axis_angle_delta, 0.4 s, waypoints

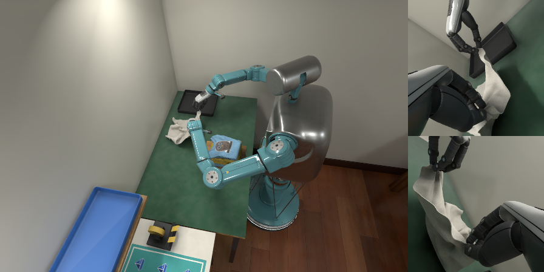R 597 -123 159, 19 7 -98, 72 67 19, 0, tips 16 41 123, 21 56 125, 4 55 124. L 566 69 158, 19 -3 -98, -48 87 -12, 0, tips 15 -42 122, 21 -56 125, 4 -55 124. Base. Camera 150 829 1195, 26 -57 -78, -93 -35 -5

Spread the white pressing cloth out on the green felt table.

right position: -0.2 0.5 3.7; rotation: 0.21 -0.89 0.40 5.4; thumb: 0.0 1.1 -0.4; index: -0.1 -0.8 -0.3; middle: 0.0 -0.2 -0.1
left position: -0.5 1.8 3.8; rotation: -0.09 -0.73 0.68 5.6; thumb: 0.2 -0.9 -0.3; index: -0.1 0.7 -0.2; middle: 0.0 0.3 -0.1
base: 0.0 0.0 0.0
